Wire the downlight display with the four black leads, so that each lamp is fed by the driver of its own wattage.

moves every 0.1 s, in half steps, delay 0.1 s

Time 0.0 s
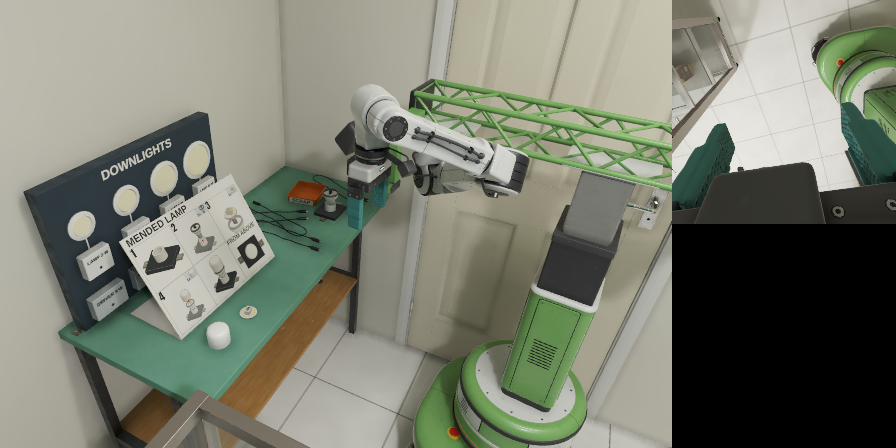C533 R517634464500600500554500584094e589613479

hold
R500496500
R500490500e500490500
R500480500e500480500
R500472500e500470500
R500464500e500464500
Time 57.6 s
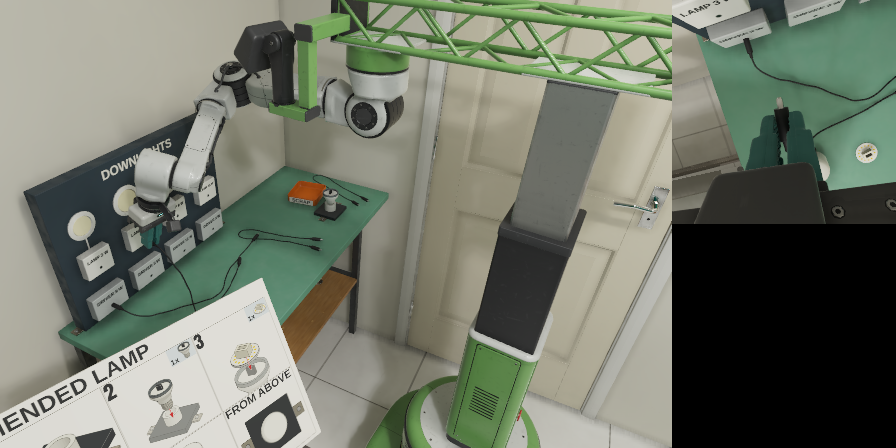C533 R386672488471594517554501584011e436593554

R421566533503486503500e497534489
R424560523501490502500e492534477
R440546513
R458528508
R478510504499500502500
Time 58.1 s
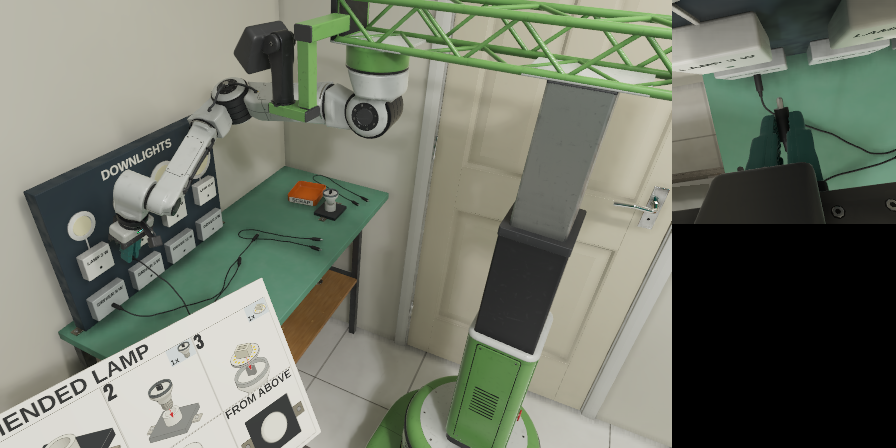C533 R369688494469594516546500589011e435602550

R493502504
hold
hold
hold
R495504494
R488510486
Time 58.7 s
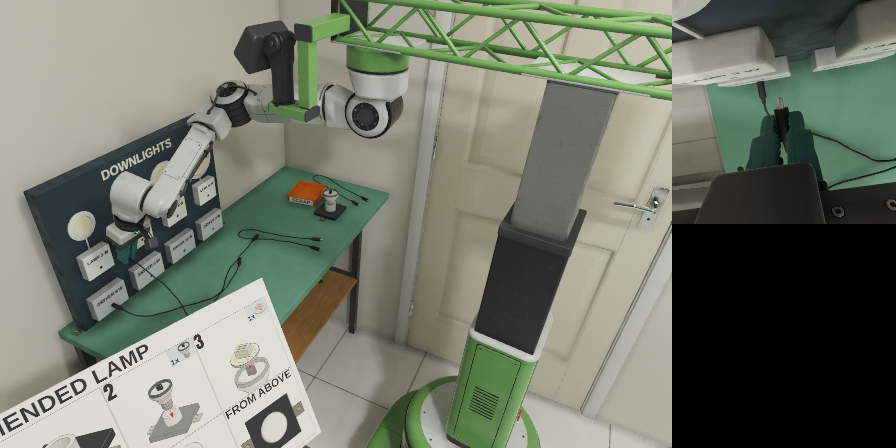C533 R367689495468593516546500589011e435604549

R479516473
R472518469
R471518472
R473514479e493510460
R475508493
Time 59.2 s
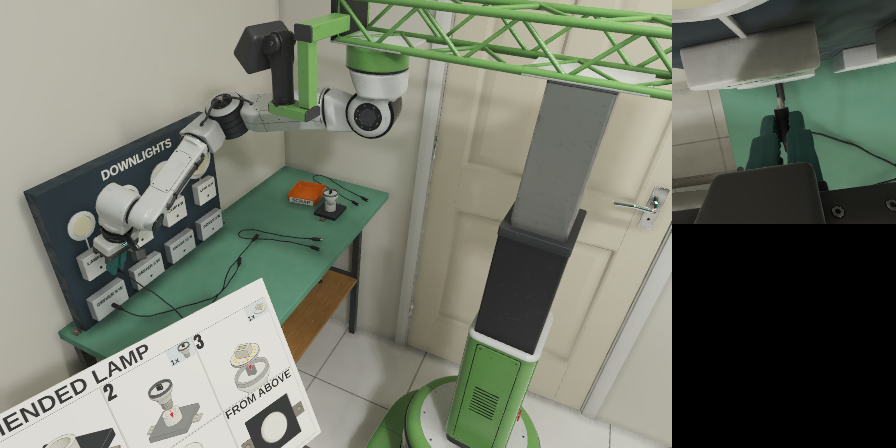C533 R360693488469594516546500589011e433608540

R480502503
R486500506
R491498503
hold
hold
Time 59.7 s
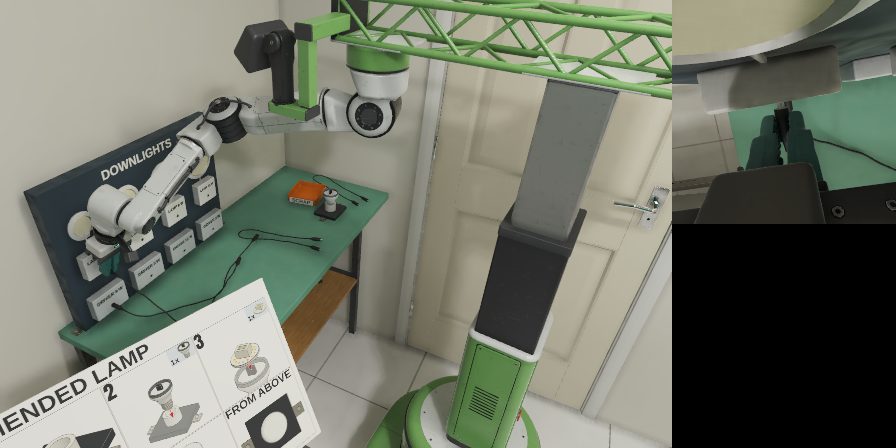C533 R356694489469594516546500589011e432609536

hold
R493498502
R490498505501500502500
R488498507
R483498508
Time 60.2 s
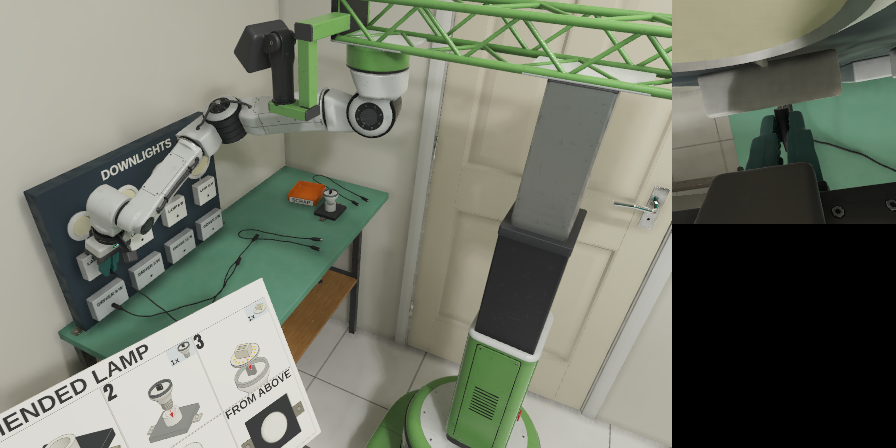C533 R356694489469594517546500589011e432610536

R483496509501498504500
R481496509
hold
hold
R496498501
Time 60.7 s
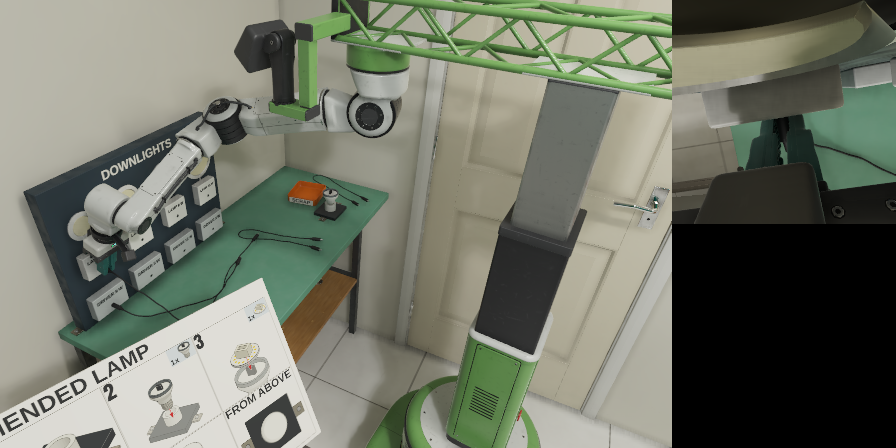C533 R354694490469594517546499589011e432610535

R502500499499500502500
hold
R502500499
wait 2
R500500500
R498500499500500500511
hold
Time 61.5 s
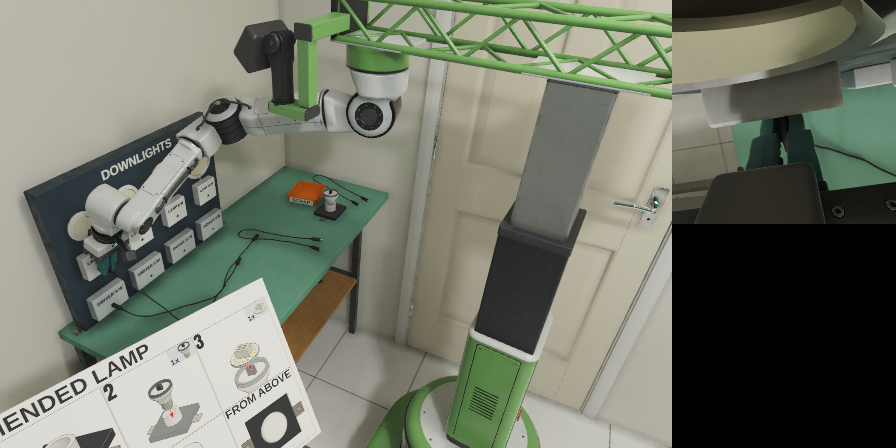C533 R354694490468593517546500589011e432610536

hold
R498500501
R499498502500500500506
R507490498e499486504
R514478494
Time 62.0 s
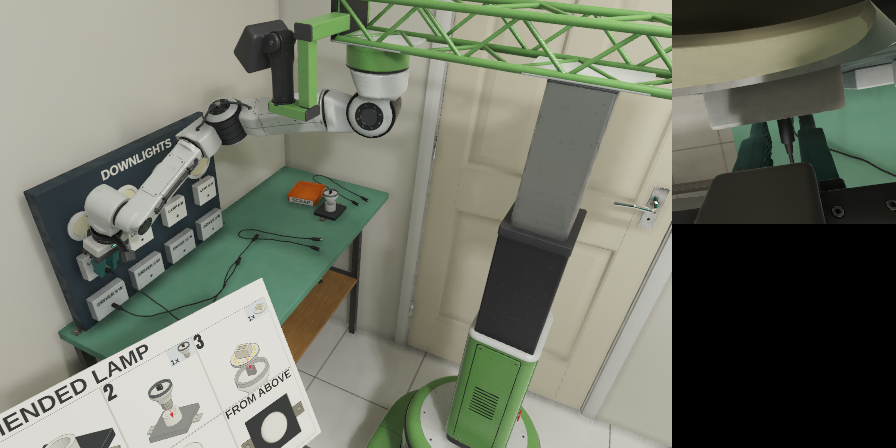C533 R354694490468593517546500589028e432610535

R521460492500502500500
R529444488498504499500
R543434488497512497500e502456528
R559438497497520497500e503454532
R572460524497528495500e509468547
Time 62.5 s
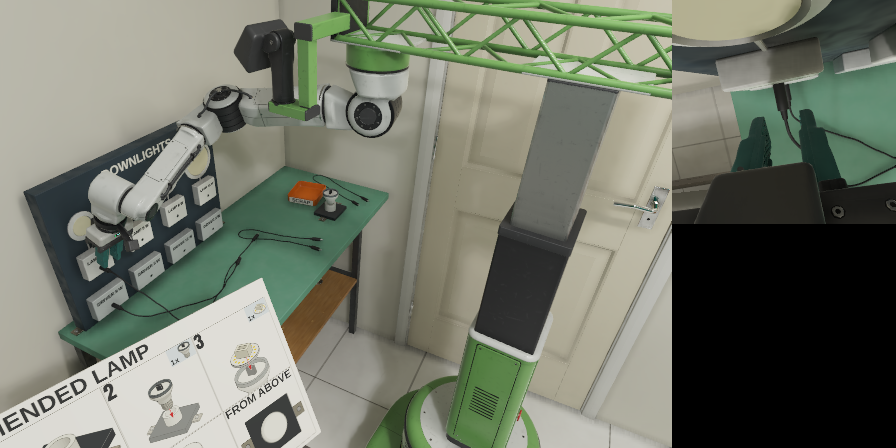C533 R361683487469594517549501587028e432602540

R580486553495534494500e519484568
R577510577495536494500e527500579
R573528591495536494500e535512586
R570536596497536495500e537518580
R565538598497536495500e543518580
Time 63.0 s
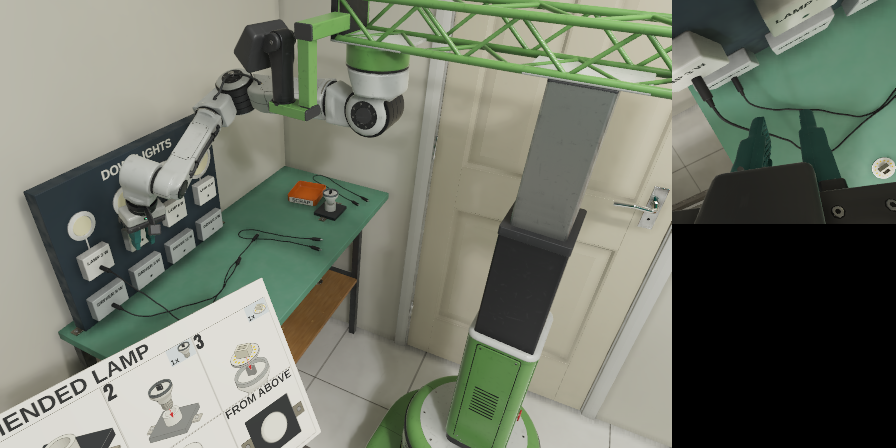C533 R380680501478595521572502569028e438599558

R563538598499536496500e548520577
R563540598499536496500e551520574
R563540596501536498500e553522568
R563538598501536498500e556520565
R563538596501536498500e559518561
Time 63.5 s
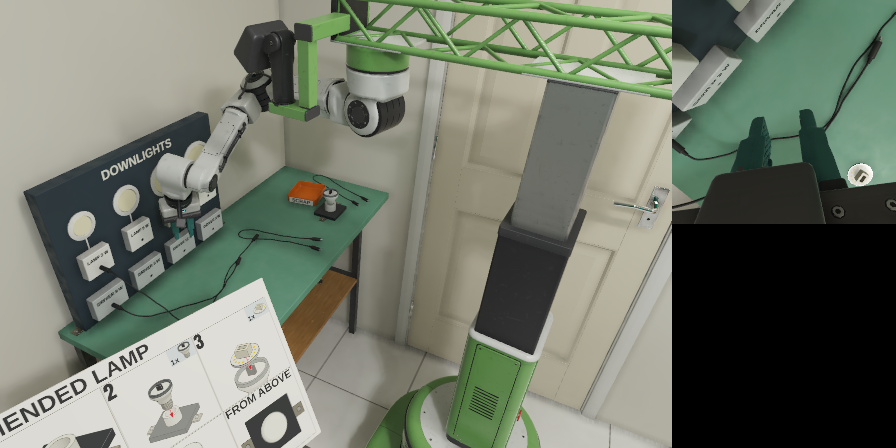C533 R397690527488596525591501542028e451604578

R563538596502536499500e562520558
R563538598504536499500e563516554
R563540598505534497500e567526549
R561542595504534499500e582552547
R561542595504536499500e600576544
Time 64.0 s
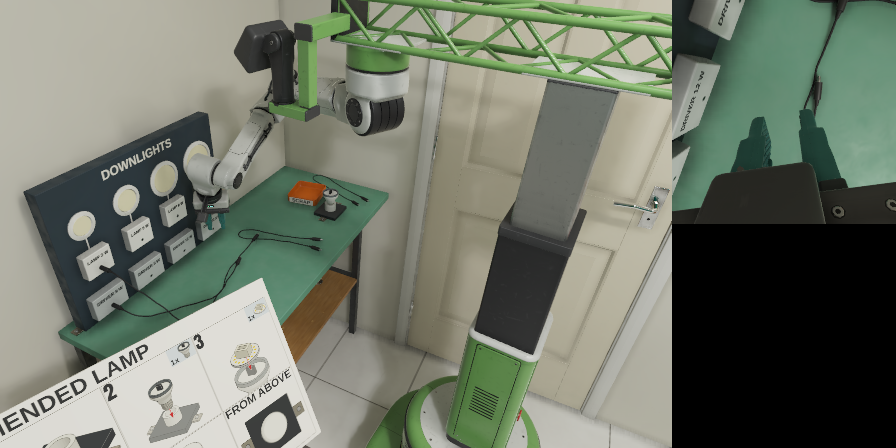C533 R414701552498596529599499510028e468609593

R559544595506536500500e605590531
R557550590506534500500e595580518
R548564577506530500500e581580501
R536572563506526502500e565584486
R522564540506518502500e544574478
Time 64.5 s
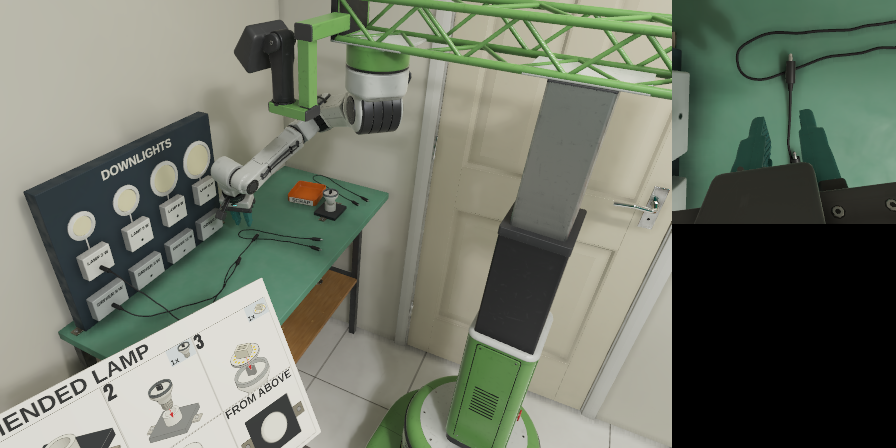C533 R429714576508594533598499479028e493630600

R513546520504510501500e522546482
R504524507e507520490
hold
hold
hold
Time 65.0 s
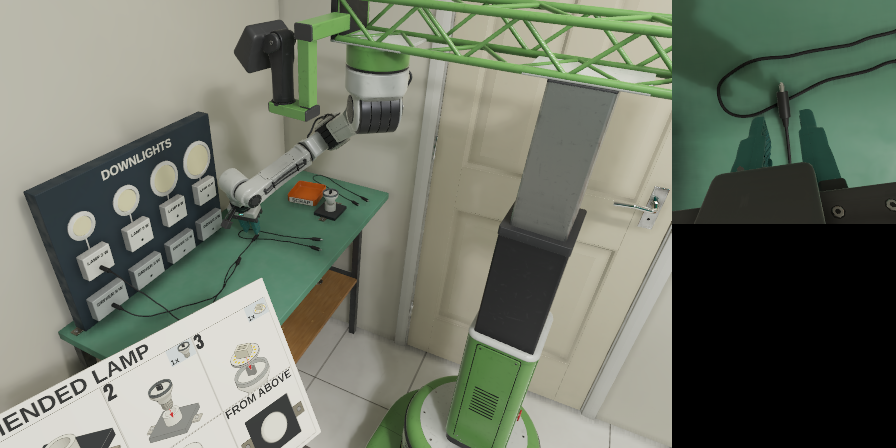C533 R433725582511593534595500470028e500641596

hold
R499508502502502499494
R501518504507506498500e497526482
R503530505509508497500e500542471
R504536507509510497500e496538472
R503534509
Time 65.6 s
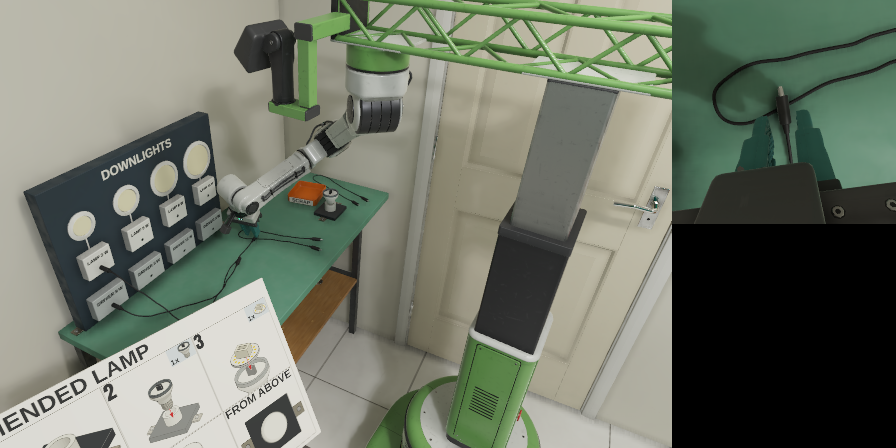C533 R433729583514592538594500466022e499646593

R503526509504502499500
R502516507
R501510504e509514492
hold
hold
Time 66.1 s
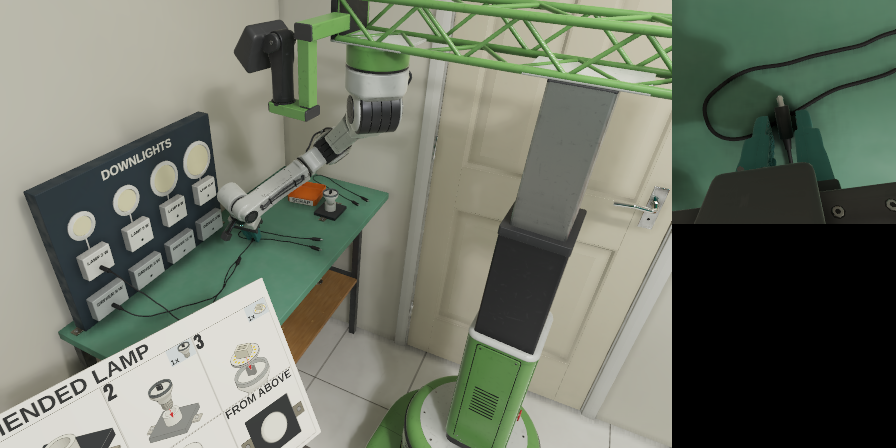C533 R434735585516590540593500464022e499650589

hold
R500500500500500500478
hold
hold
hold
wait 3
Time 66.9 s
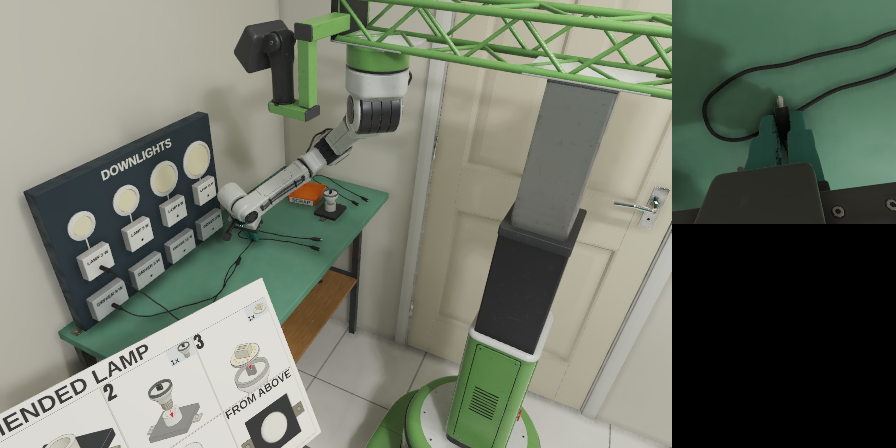C533 R434735585515590540593500464012e499651589

hold
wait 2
R501486498
R501470498498498499500
R498452499496490499500
R499440498494480498500e512466529
